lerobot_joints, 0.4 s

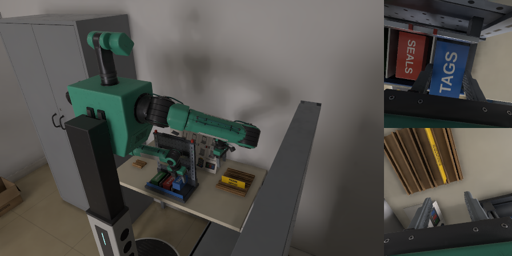R joints 54 57 -90 98 61 -63 -34, 512 -351 186, 5 -2 -100, -99 12 -5, 59. L joints 22 -2 -84 86 6 -89 84, 325 -151 113, 26 1 -97, 0 -100 -1, 54. Torso joints 924. Base. Camera -706 -856 1149, 76 44 -48, 49 -87 -4
{"right_j1.pos": 54.4, "right_j2.pos": 56.7, "right_j3.pos": -90.2, "right_j4.pos": 98.1, "right_j5.pos": 61.2, "right_j6.pos": -62.9, "right_j7.pos": -34.0, "right_grip.pos": 54, "left_j1.pos": 21.9, "left_j2.pos": -2.0, "left_j3.pos": -84.2, "left_j4.pos": 85.7, "left_j5.pos": 6.5, "left_j6.pos": -88.8, "left_j7.pos": 83.8, "left_grip.pos": 49, "t1.pos": 923.6, "forward.pos": 0.0, "left.pos": 0.0, "turn_left.pos": 0.0}

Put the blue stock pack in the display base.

{"right_j1.pos": 54.4, "right_j2.pos": 56.7, "right_j3.pos": -90.2, "right_j4.pos": 98.1, "right_j5.pos": 61.1, "right_j6.pos": -62.9, "right_j7.pos": -34.0, "right_grip.pos": 54, "left_j1.pos": 21.5, "left_j2.pos": -3.5, "left_j3.pos": -83.9, "left_j4.pos": 80.2, "left_j5.pos": 6.2, "left_j6.pos": -84.5, "left_j7.pos": 83.2, "left_grip.pos": 47, "t1.pos": 923.7, "forward.pos": 0.0, "left.pos": 0.0, "turn_left.pos": 0.0}
